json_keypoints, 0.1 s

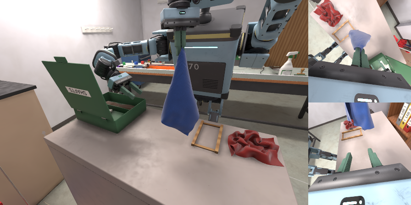R 468 -200 178, 0 86 -51, 100 0 0, 49. L 473 7 363, 11 9 -99, 64 -77 0, 2. Base. Camera 943 169 420, -78 -45 -44, -48 88 -5
{"right": {"points": [467.4, -303.3, 240.0, 433.3, -200.2, 178.5, 502.2, -200.4, 178.5]}, "left": {"points": [460.1, -4.6, 481.5, 480.2, -1.7, 362.7, 466.2, 15.2, 362.7]}, "base": [0.0, 0.0, 0.000]}

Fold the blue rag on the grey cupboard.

{"right": {"points": [468.4, -286.4, 248.7, 434.9, -185.4, 184.5, 499.8, -184.4, 184.9]}, "left": {"points": [460.2, -4.6, 481.5, 480.2, -1.7, 362.7, 466.2, 15.3, 362.8]}, "base": [0.0, -0.1, 0.000]}
